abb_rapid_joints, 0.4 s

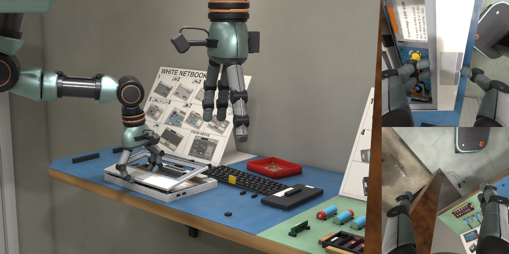R joints -32 121 128 -88 47 136, 365 -368 304, 0 0 -100, 0 100 0, 126, tips 0 -75 146, 12 74 147, -12 74 147. L joints -23 2 108 -3 -77 34, 314 264 34, 13 8 -99, -84 -53 -15, 52, tips 0 35 136, 12 -34 136, -12 -34 136. Torso joints 941. Base. Camera 138 -1166 467, 21 96 -20, 98 -21 0
T_ROB_R: MoveAbsJ [-31.9,120.6,127.8,-88.4,47.0,136.0], vmax, fine, tool0;
T_ROB_R: g_MoveTo 126.1;
T_ROB_R: Set_thumb [0.0,-74.9,145.6];
T_ROB_R: Set_index [11.5,73.6,146.7];
T_ROB_R: Set_middle [-11.5,73.6,146.7];
T_ROB_L: MoveAbsJ [-23.2,1.9,108.0,-3.1,-77.5,33.5], vmax, fine, tool0;
T_ROB_L: g_MoveTo 52.3;
T_ROB_L: Set_thumb [0.0,35.5,135.7];
T_ROB_L: Set_index [11.5,-34.1,136.5];
T_ROB_L: Set_middle [-11.5,-33.8,136.2];
Set_torso [941.3];
Set_base [0.0,0.0,0.0];

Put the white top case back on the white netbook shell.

T_ROB_R: MoveAbsJ [-32.0,120.9,127.7,-88.3,46.8,136.0], vmax, fine, tool0;
T_ROB_L: MoveAbsJ [-20.9,3.2,106.3,-0.3,-81.0,33.5], vmax, fine, tool0;
T_ROB_L: g_MoveTo 37.8;
T_ROB_L: Set_thumb [0.0,27.0,133.5];
T_ROB_L: Set_index [11.5,-27.5,135.4];
T_ROB_L: Set_middle [-11.5,-26.9,134.8];
